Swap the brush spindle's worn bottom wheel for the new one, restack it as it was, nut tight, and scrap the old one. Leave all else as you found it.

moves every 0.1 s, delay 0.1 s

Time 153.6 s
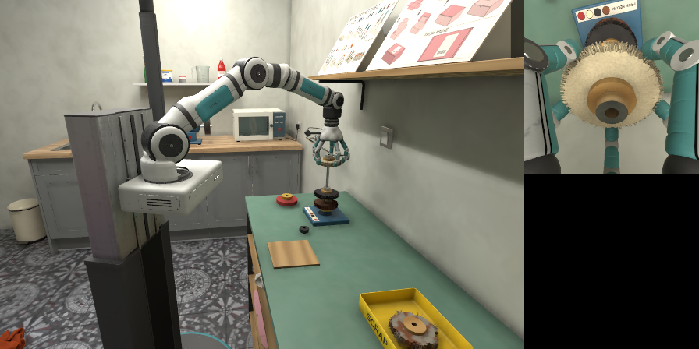C518 R573583556500600500583500556102t500440647i557481647m535547647r466547646l444482646e490494500

R498502499
R498501499i466511492m478473492r521472492
R499501499
R499501499
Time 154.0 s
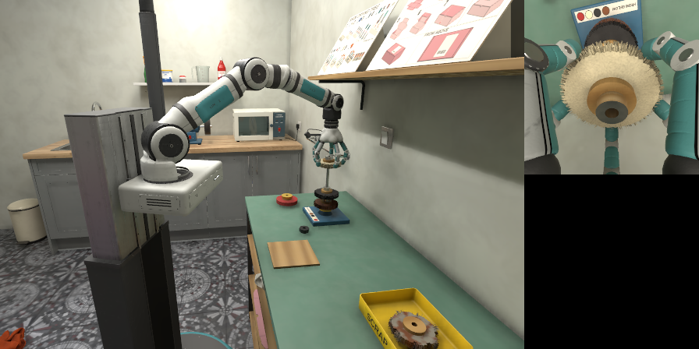C518 R572584556500600500583500556102t500440647i557482647m535547647r466547646l444482646e490495500

hold
R498499499
hold
hold
R499503499
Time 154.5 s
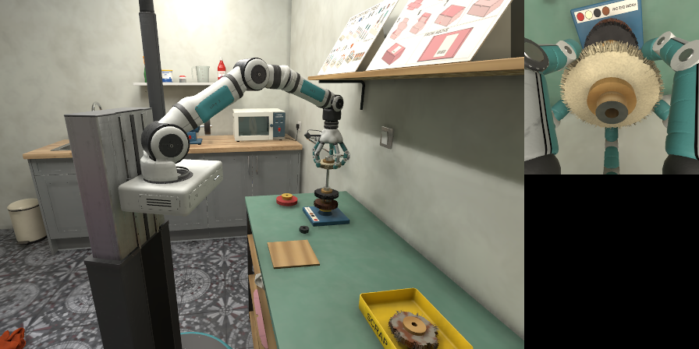C518 R572585556500600500583500556102t500440647i557482647m534547647r466547646l444482646e490495500

R499510499
R499520499
R499527499
R498531499
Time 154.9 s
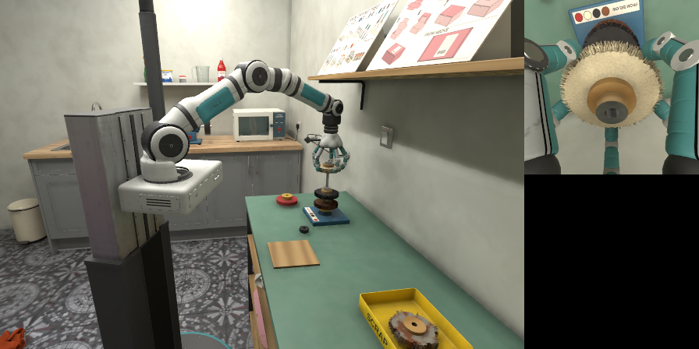C518 R573589556500600500583500556102t500440647i557482647m534547647r466547646l444482646e491497501

R498531499501500500500
R498526499
R499520499
R499512499
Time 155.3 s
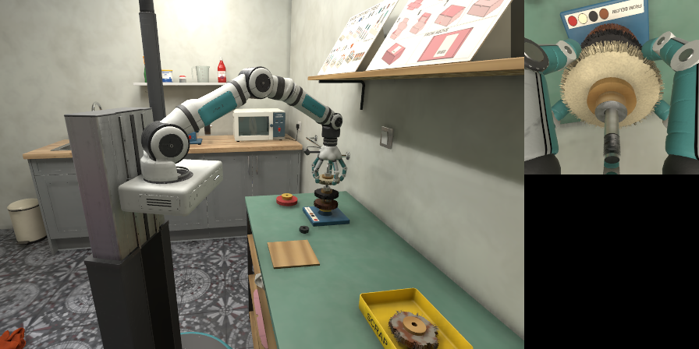C518 R572604556500600501583500556102t500440647i557482647m534547647r466547646l444482646e494501502

R499506499
R499502499
hold
hold
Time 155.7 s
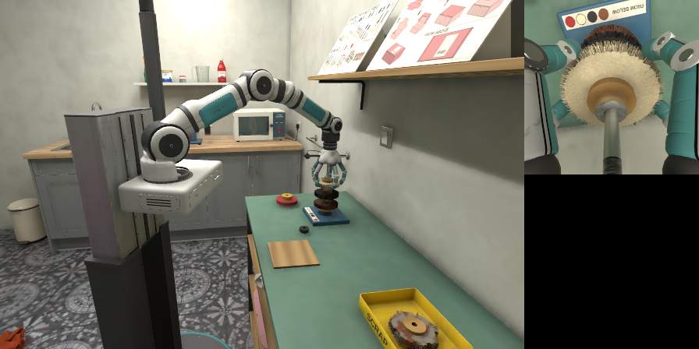C518 R573607556500600501583500556102t500440647i557482647m534547647r466547646l444482646e495503503

hold
R498498499500499500500t500511499i482506498m489485498r511486498l517506498
R498498499500498500500t500499500i500500501m500500501r500500501l500500501
R498498499500497500500i501500500m500501500r500501500l499500500
R499498499500497500500
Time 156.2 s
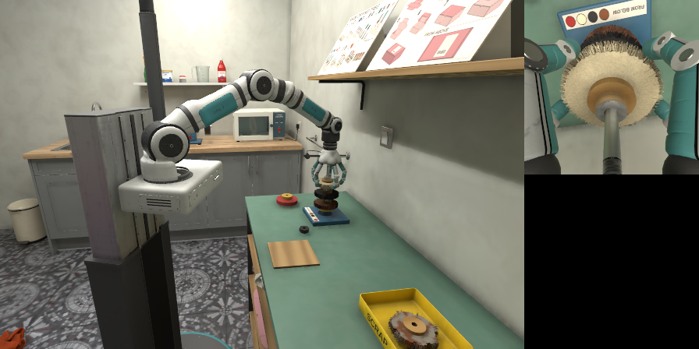C518 R573607556500600501582500558105t500438647i558481647m535549647r465548647l443481647e495503503

Rt500499500m500500499r500500499
Ri501500500l499500500
Rt500495500i504498500m503504500r497503500l496498500
Rt500494500i507497500m505507500r495507500l492497500
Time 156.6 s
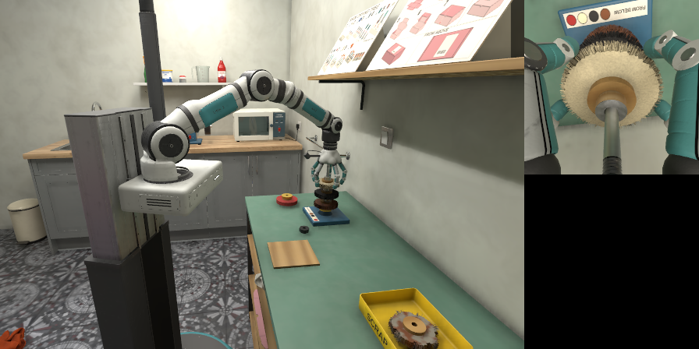C518 R573607556500600501580500559108t500437647i560481647m536550647r464549646l441481647e495504503

Ri505498500m504506500l494498500
R498496499500501500500t500499500i501500500m501501500r499502500l498500500
R498490499500503500500t500499500i501500500m501501500r499502500l499500500
R499479499500504500500l499500500
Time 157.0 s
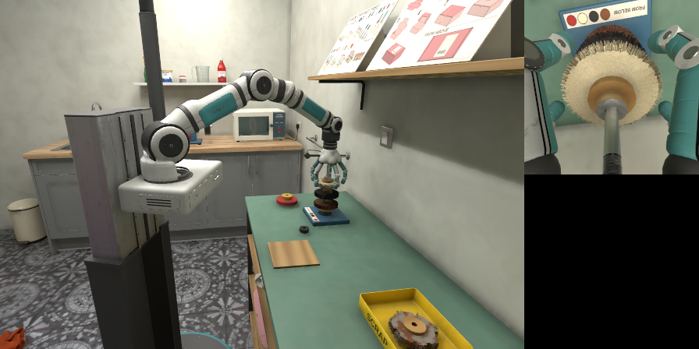C518 R573606556500600501581500559120t500432647i565479647m540555647r460555647l435479647e495503503

R499465499
R499455499
R498451499
R496455501
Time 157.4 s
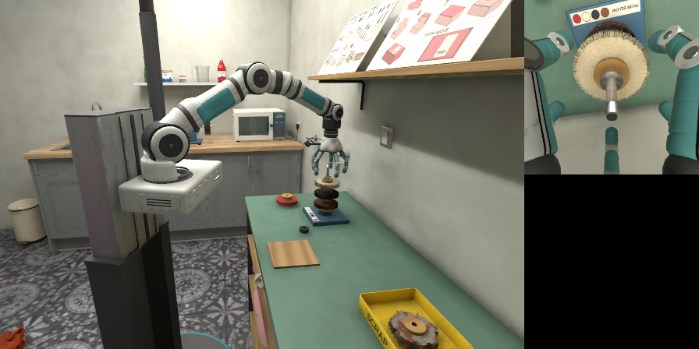C518 R573591556500600501583500556122t500431647i565479647m540556647r459556647l435479647e492498501

R493466505500499500500
R485482513500498500500
R475497523500496500500
R466510532500494500500
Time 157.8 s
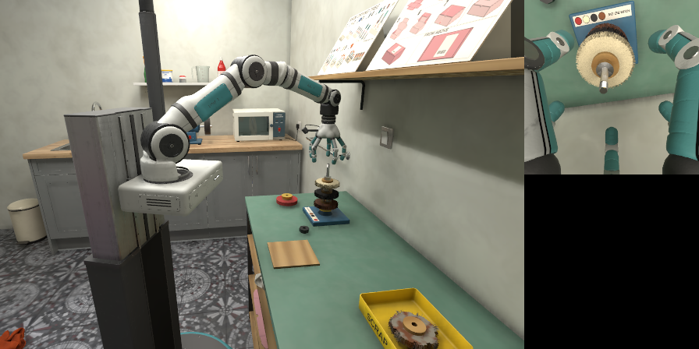C518 R568580560500600501582500558122t500431647i565479647m540556647r459556647l435479647e488493501

R459518537500493500500
R458527538500493500500
R461537535500492500500
R467546530500492500500
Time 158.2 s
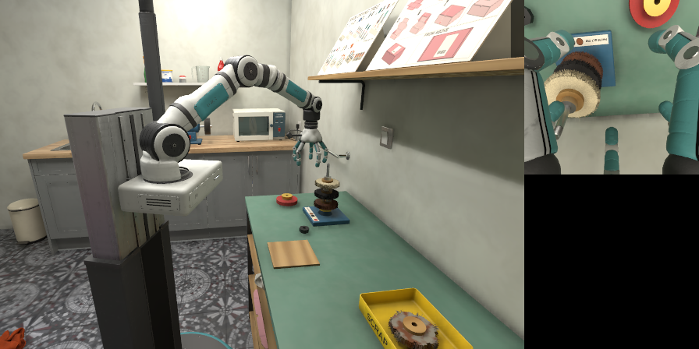C518 R552589576500600500575500566122t500431647i565479647m540556647r459556647l435479647e482492508

R471552526500492500500
R474554524500493500500
R474555523501493499500
R475552522501493499500
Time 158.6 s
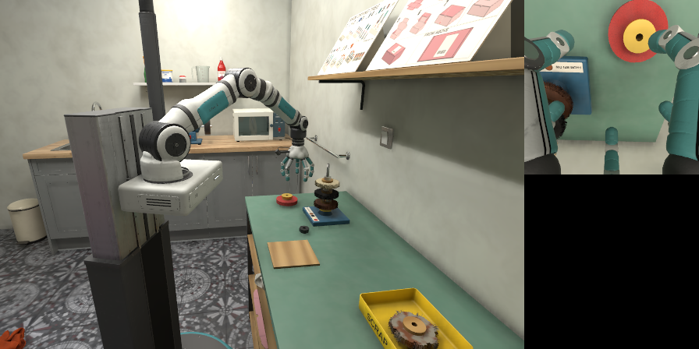C518 R540612587500600499567501574122t500431647i565479647m540556647r459556647l435479647e481501517

R478546519501493500500
R483536514500495500500
R488524509500497500500
R493512505501498500500
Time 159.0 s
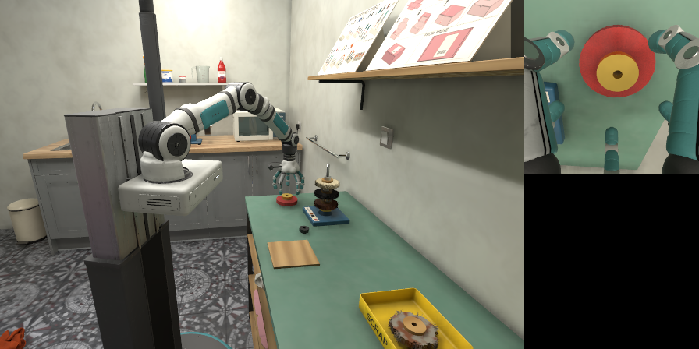C518 R532630595500600499561501579122t500431647i565479647m540556647r459556647l435479647e479513525

R497504502
hold
hold
hold
R499505499
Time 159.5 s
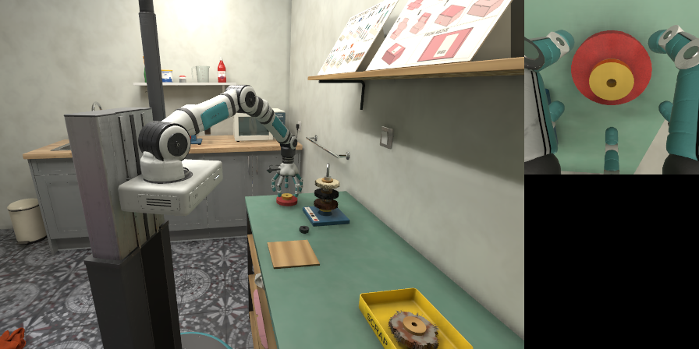C518 R531633596500600500560500580122t500431647i565479647m540556647r459556647l435479647e479515526

R499512499
R499522499
R499526499
R498522498
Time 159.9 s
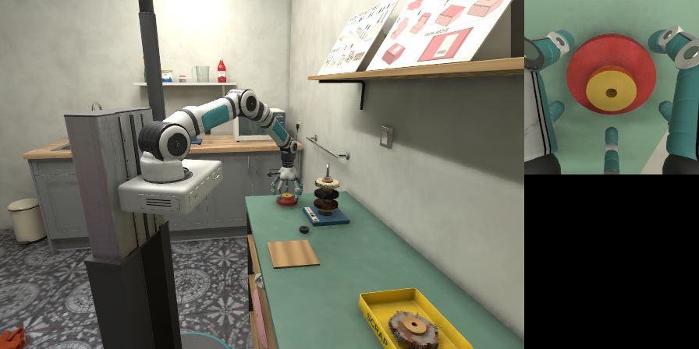C518 R531640596500600500560500580122t500431647i565479647m540556647r459556647l435479647e480519527

R499513499
R499505499
hold
R499499499
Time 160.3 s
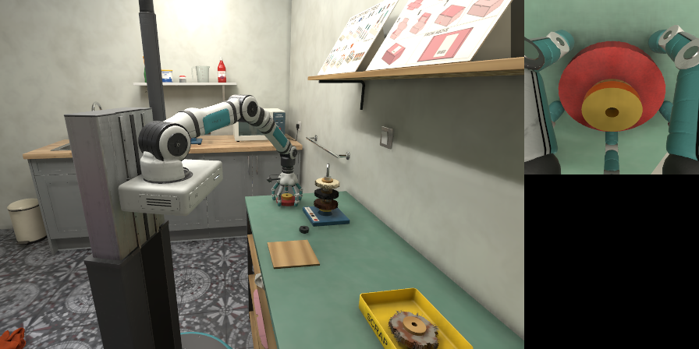C518 R531645596500600500560500580122t500431647i565479647m540556647r459556647l435479647e481524528

hold
Rt500503500m499499500r501498500l501500500
Rt500506500i497501500m497496500r503496500l504501500
Rr503496500
Ri497501500m497496500r503496500l504502500
Ri496501500m497496500r503496500l504502500
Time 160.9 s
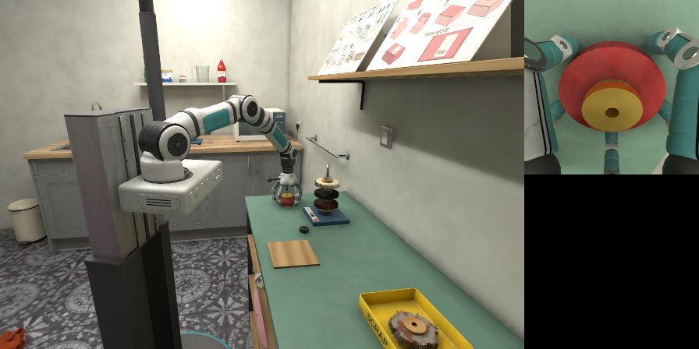C518 R531645596500600500560500580113t500436647i563480647m538552647r462553647l438480647e481524528

Rt500501500m497496500r503496500l504502500
Rt500502500i496501500m497496500r503496500l505501500
Rt500503500i496501500m500500499r503496500l505501500
Rr500499500l505501500
Ri495502500m496495500r504495500l506502500
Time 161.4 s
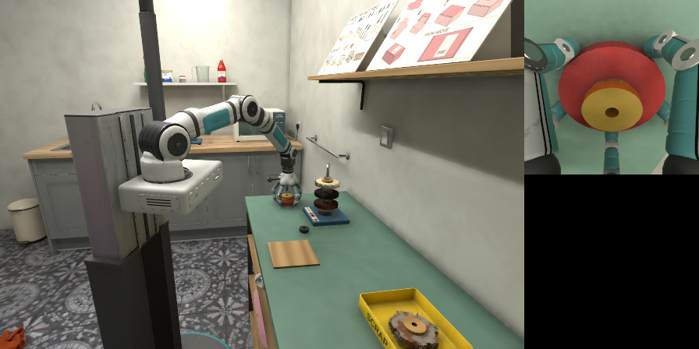C518 R531645596500600500560500580106t500438647i559481647m536550646r465549647l443482647e481524528

Rt500512499i482506498m487483498r512484498l518506498
Rt500522497i469510494m480472494r520473493l530510493
Rt500524496i465511492m479470492r521471491l534511491
Ri466511492m479471492
hold
Rl533511492
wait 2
R499493499
R499487499
R501475497500501500500
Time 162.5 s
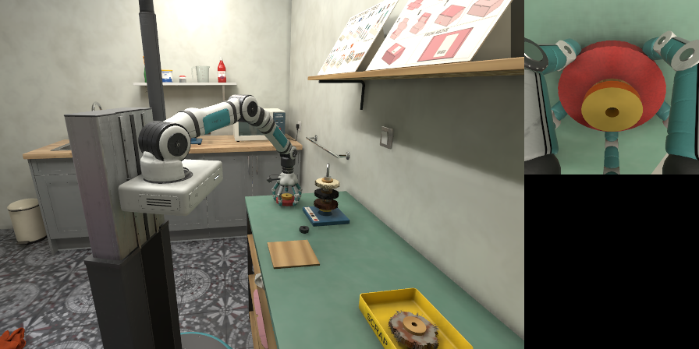C518 R531645596500600500560500580102t500440646i558482647m534548646r466547646l445482646e481524528

R504465494
R510455489500503499500
R515451483500505499500
R518449480500506500500
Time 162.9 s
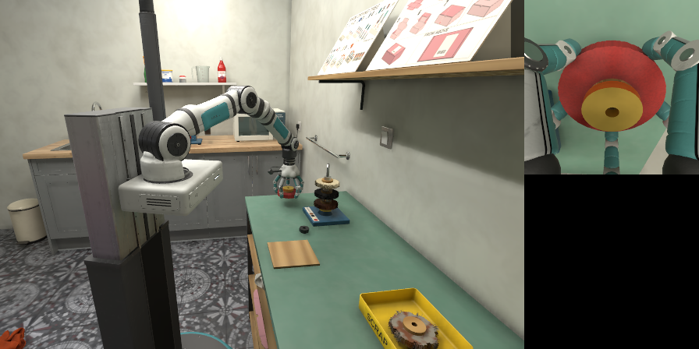C518 R533632594500600500562500579102t500440646i558482647m534548646r466547646l445482646e480514525

R518450480500506501500
R518450480500506500500
R518450480500505500500
R519449480500505500500
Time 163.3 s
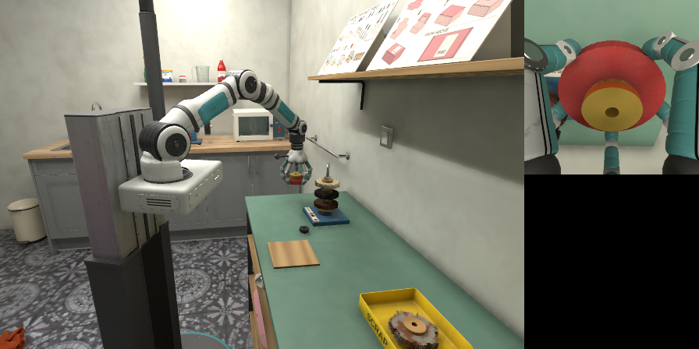C518 R541614587500600501567499574102t500440646i558482647m534548646r466547646l445482646e481501517

R519449480500506500500
R519450480500506500500
R519452479499506500500
R523458475499506500500
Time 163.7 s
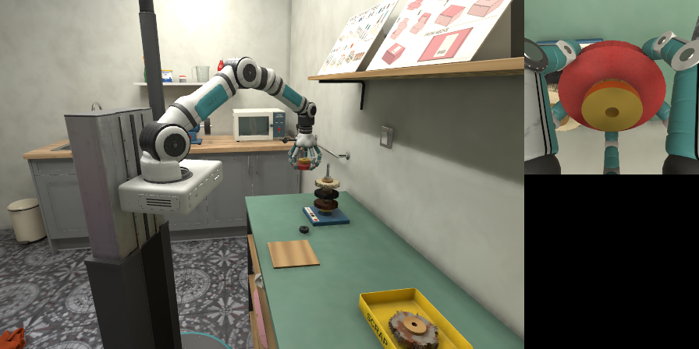C518 R549593578500600501573499568102t500440646i558482647m534547646r466546646l445482646e481493509

R529466470500506500500
R533479465500506500500i466510492m480471492
R534489464500506500500
R528496470500505500500
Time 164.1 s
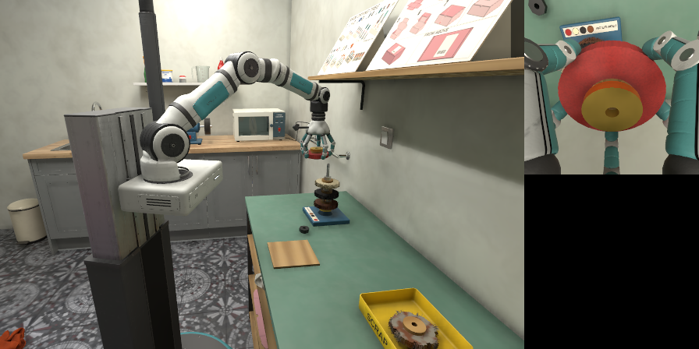C518 R563577565500600501580499560102t500440646i558481647m535547646r466547646l445482646e485490503

R520499478500503499500
R510502488
R503503495
R499502498
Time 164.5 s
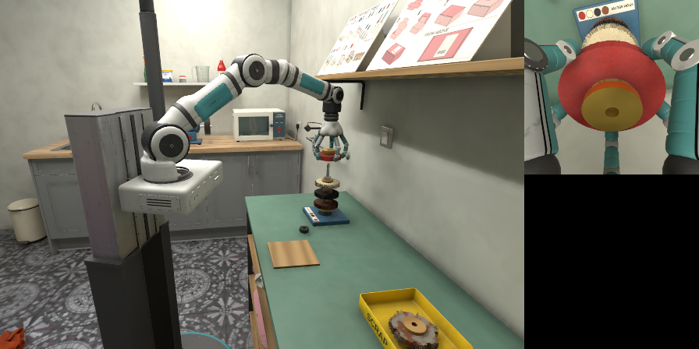C518 R572577556501600501583499556102t500440646i558481647m535547646r466546646l445482646e489492499

hold
hold
hold
R499501500
R499504500
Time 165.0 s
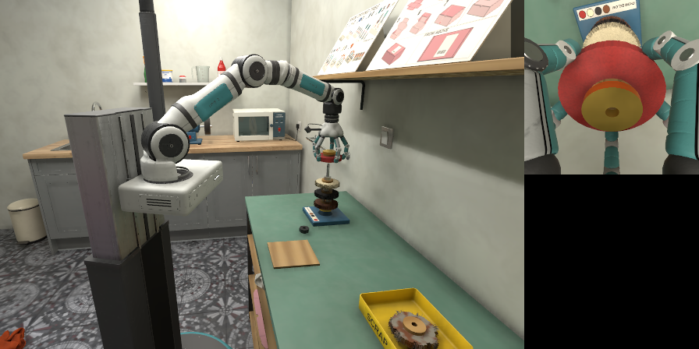C518 R573578556501600501583499556102t500440646i558481647m535547646r466546646l445482646e489492499

R499504499501501501500
R498503499
R498502499500500500500
R498503499
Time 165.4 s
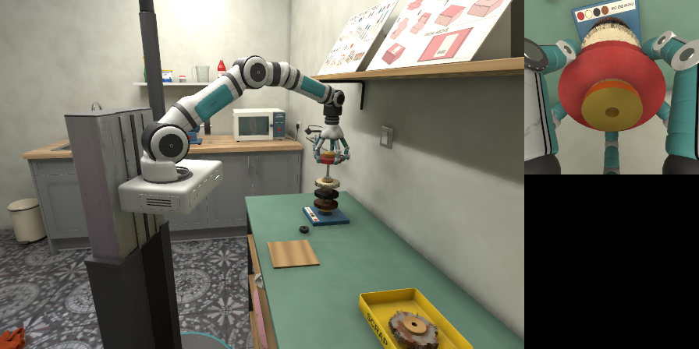C518 R573580556500600501583499556102t500440646i558481647m535547646r466546646l445482646e490493499

R499505499
R499506499
R499504499
R498502499
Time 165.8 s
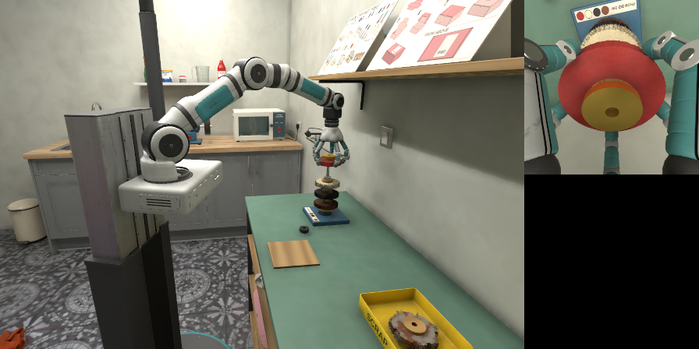C518 R573583556500600501583499556102t500440646i558481647m535547646r466546646l445482646e490495500

R498502499
R498501499
R499501499
R499501499
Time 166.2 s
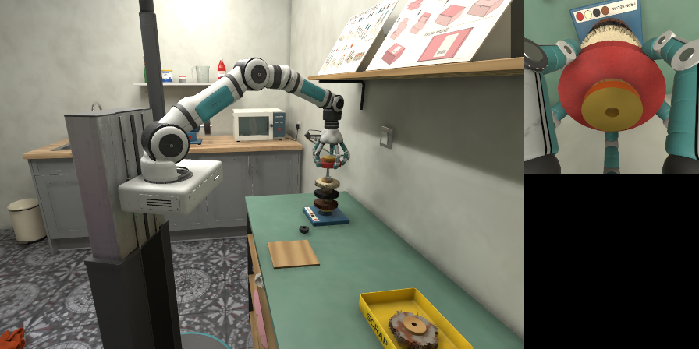C518 R573585556500600501583499556102t500440646i558481647m535547646r466546646l445482646e491495500

hold
hold
R498499498
R498498498i466509492
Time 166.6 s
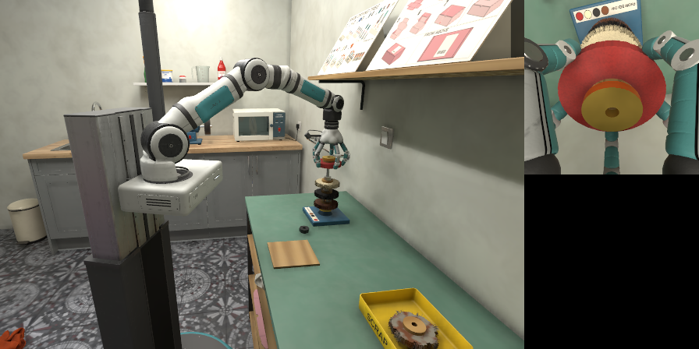C518 R573585556500600501583499556102t500439646i558481647m535547646r466546646l445482646e491495500

R499498498
R500497499
hold
R498497500
hold
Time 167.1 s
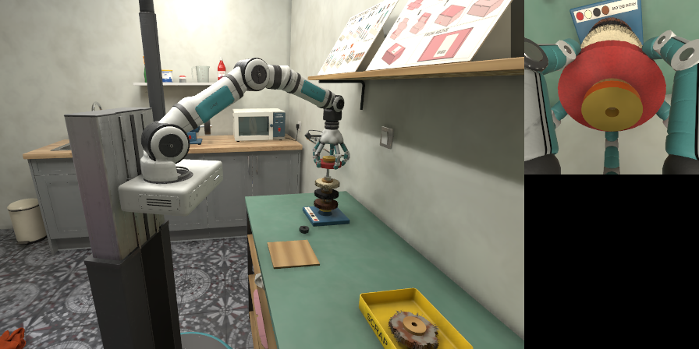C518 R573585556500600501583499556102t500439646i557481647m535547646r466546646l445482646e491495500

R497498500
hold
R498498499
R498499499
R499499499
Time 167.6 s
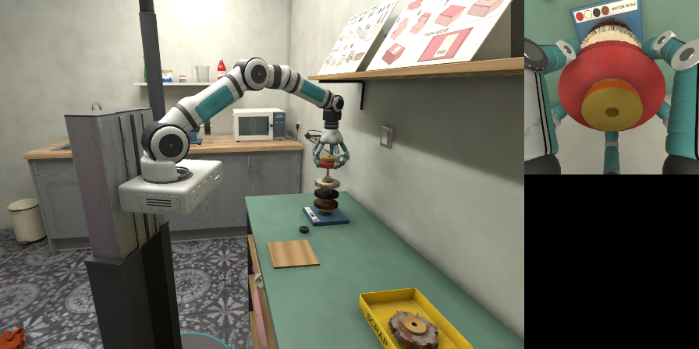C518 R573585556500600501583499556102t500439646i557481647m535547646r466546646l445482646e491495500

R499499499
R499500499
hold
hold
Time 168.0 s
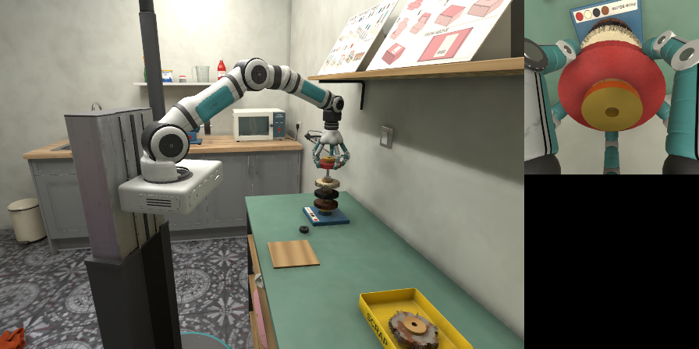C518 R573586556500600501583499556102t500439646i557481647m535547646r466546646l445482646e491495500

hold
R498504499
R498510499
R499517499
R499519499
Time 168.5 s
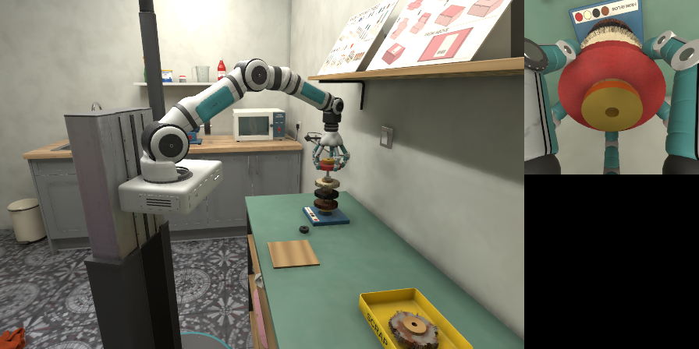C518 R573588556500600501583499556102t500439646i557481647m535547646r466546646l445482646e491496500

R499515499
R498507499
hold
R498499499
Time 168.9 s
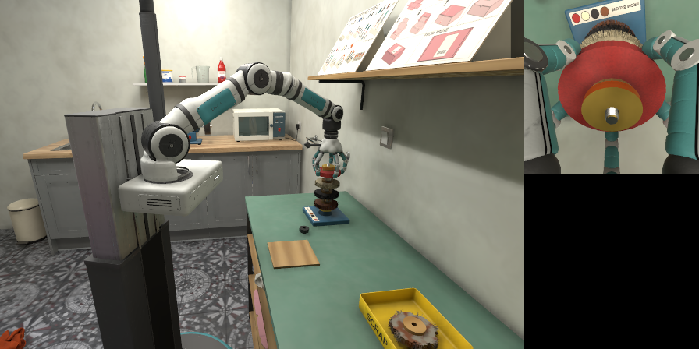C518 R573595556500600501583500556102t500439646i557481647m535547646r466546646l445482646e492498501

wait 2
Rt500512499i482505498m489485498r511486498l517506498
Rt500501500i500500501m500500501r500500501l500500501
Rt500499500i501500500m500501500r500501500l499500500
hold
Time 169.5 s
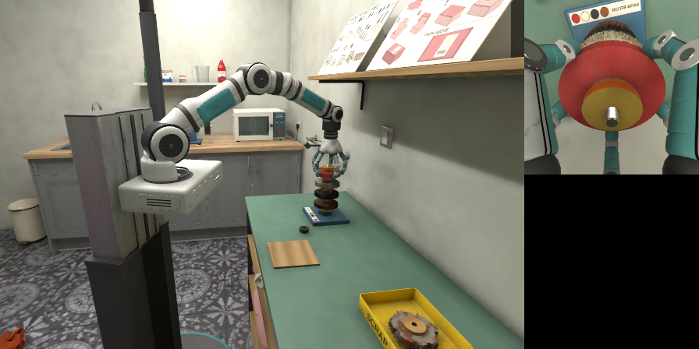C518 R573595556500600501583499556105t500438646i559481647m536549647r465548647l443482647e492498501

R499499499t500499500m500500499r500500499
Ri500499500l499500500
Rt500496500i504498500m503503500r497504500l496498500
Rt500493500i507497500m505507500r494508500l491497500
Rt500494500i506498500m504506500r495507500l493498500
Rt500498500i502500500m502503500r497503500l496499500
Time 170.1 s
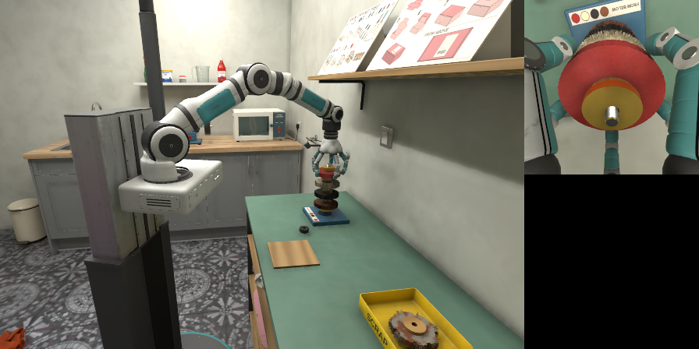C518 R573595556500600501583499556114t500433646i563479647m538552646r463552647l439480647e492499501

Rt500501500
hold
R498496499
R498492499
R498484499
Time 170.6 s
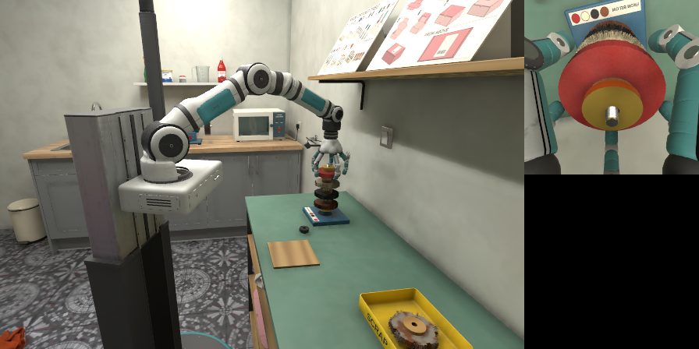C518 R573595556500600501583499556120t500432646i565479647m540555646r460555646l435479647e492498501

R499476499
R499469499
R499468499
R499473499
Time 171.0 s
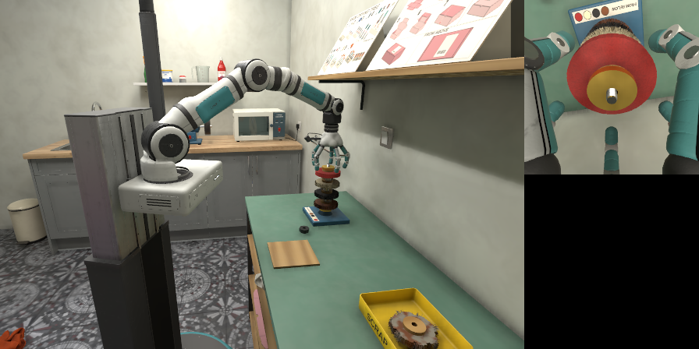C518 R573586556500600501583499556120t500432646i565479647m540555646r460555646l435479647e491495500

R499481499
R498489499
hold
hold
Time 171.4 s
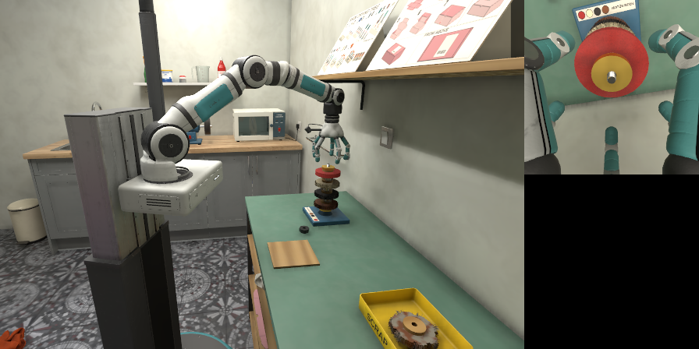C518 R573578556500600501583499556120t500432646i565479647m540555646r460555646l435479647e490493499

hold
R494498496t500504500i498501500m498497500r502497500l503501500
R487498492t500507500i494502500m495494500r504494500l506502500
R476499486t500510500i491503500m494492500r506492500l509503500
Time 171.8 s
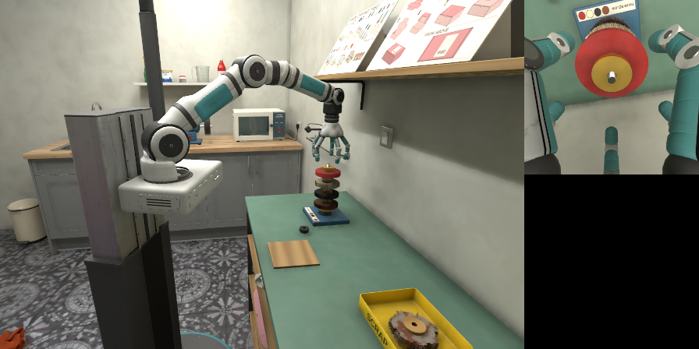C518 R572578556500600501583500556119t500433646i565479647m540555646r460555646l435479647e489492499

R466502481500499500500t500509500i490503500m493491500r507491500l510503500
R457507475500498500500t500507500i489503500m493491500r507491500l511503500
R453515470i489504500m493490500r507490500l511504500
R457526468500499500500t500505500i489504500m493490500r507490500l511504500
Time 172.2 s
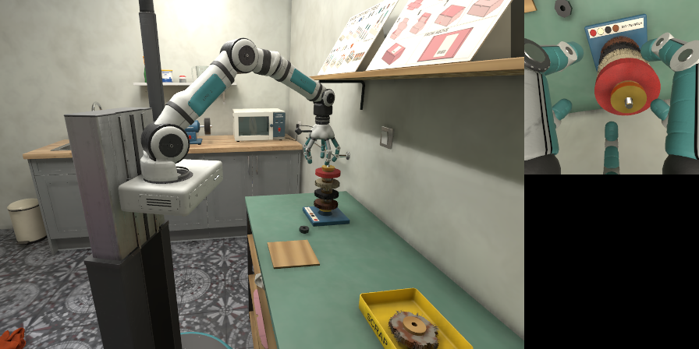C518 R562579550500600501582499557098t500443646i556482647m533546646r466546646l445482647e480480493

R464536468499498500500t500507500i489504500m493490500r507490500l511504500
R473545470t500510500i489504500m493491500r507491500l511504500
R482551473500499501500t500511500i489504500m494491500r506491500l512504500
R491555476500499501500t500511500i494502500m497496500r503496500l505502500
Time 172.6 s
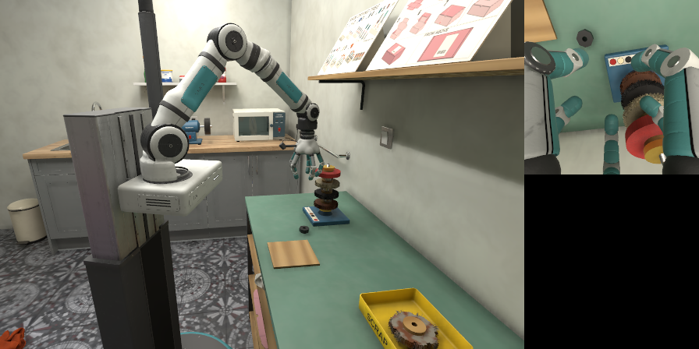C518 R544594535501600501581499559071t500451647i541487647m524533647r476533647l459487647e474473488

R497557479499498500500t500511500i494502500m498497500r503497500l505501500
R501557481t500505499i491503497m495493498r505493498l509503497
R502556483t500501500i498500500m499499500r501499500l502500500
R502549484500499500500t500501500
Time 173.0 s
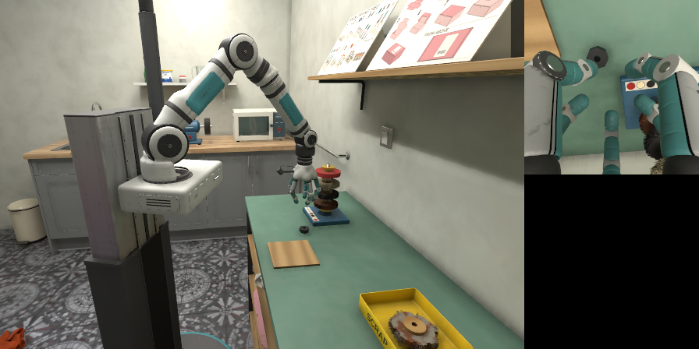C518 R542619526500600500580500561053t500464646i532490647m520527646r480527646l468490646e483481491

R502540487t500506499i494502498m497495498r504495498l506502498
R501527491t500512496i484505493m491487494r509487494l516505493
R500517494t500500501i501500500m501501500r499501500l498500500
R499507497t500496502m504506503
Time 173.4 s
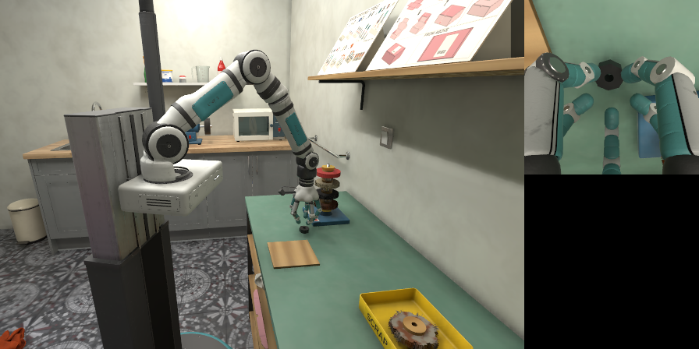C518 R544636521500600500579501561046t500467646i529491645m518524645r483524645l472491645e492491492

Rr494508504
R499498499r497504502
hold
R499499499
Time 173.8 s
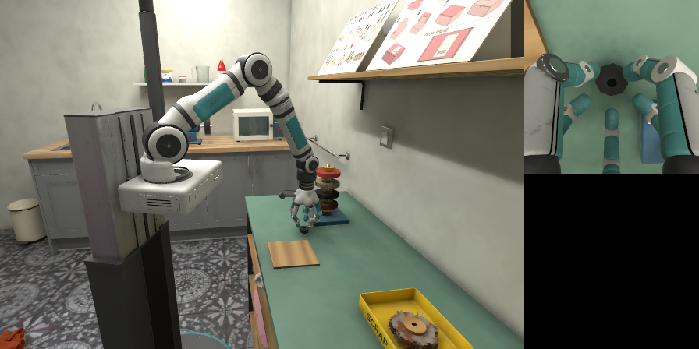C518 R544639520500600500579500561051t500466647i531490646m520527647r480527647l468490646e493492493

R499503499
R499507500
R499511500
R499514500
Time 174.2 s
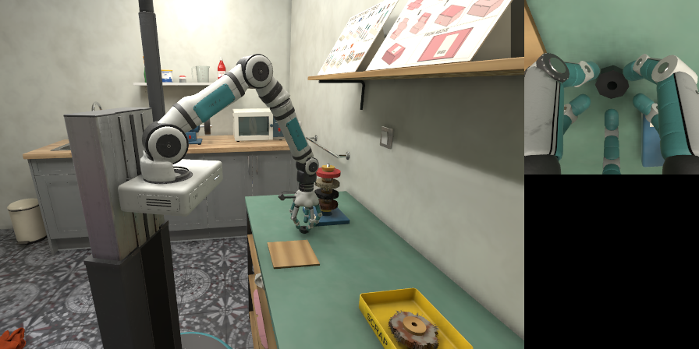C518 R544641520500600500579500561052t500466647i532490646m520527647r480527647l468490646e493493493

R499512499
R499508499
hold
R499500499
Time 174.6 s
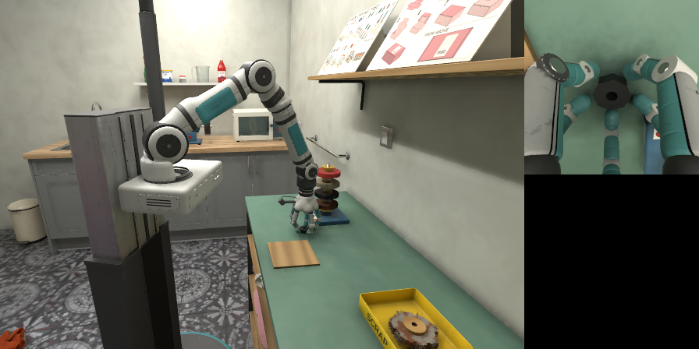C518 R544646520500600500579500561052t500466647i532490646m520527647r480527647l468490646e496497494

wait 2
Rt500504500i497501501m497497500r502497500l502500501
Rt500506500i496501501m496495500r503496500l504501501
Rt500506500i495501500r503496500
Rt500506500i494502500m497495500r503496500l506502500
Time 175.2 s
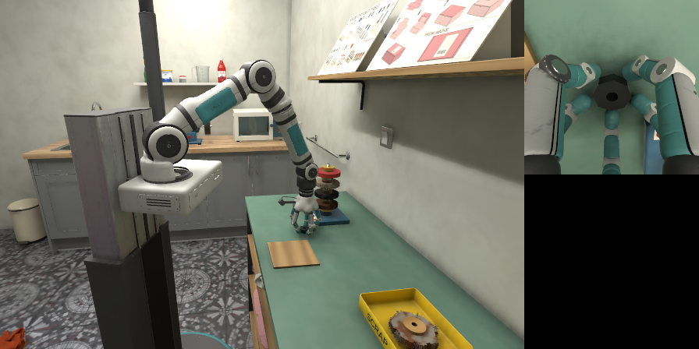C518 R544646520500600500579500561046t500469647i530490647m518525647r482525647l469490647e496497494

Rt500506500i494502500m497495500r503496500l506502500
Rt500503500i495502500m496495500r503496500l506502500
Rt500500499i499500499m500499499r500499499l506502499
Rt500503499i497501499m498496498r502497499l502501499
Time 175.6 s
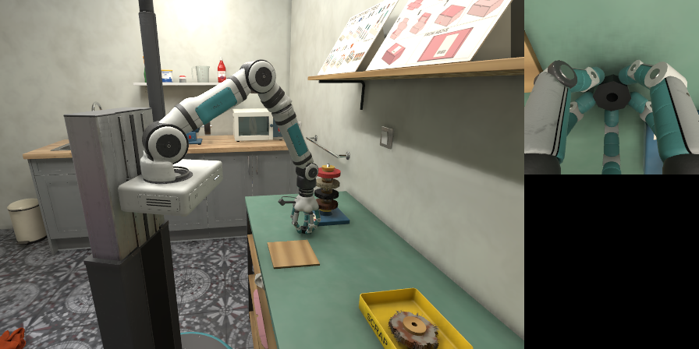C518 R544646520500600500579500561038t500474648i525492648m515522648r484523648l475492647e496497494

Rt500512495i485505493m491487493r509488494l513504494
Rt500520491i475509486m484478486r515479487l522507487
Rr515480487l522507487
Rl522507487
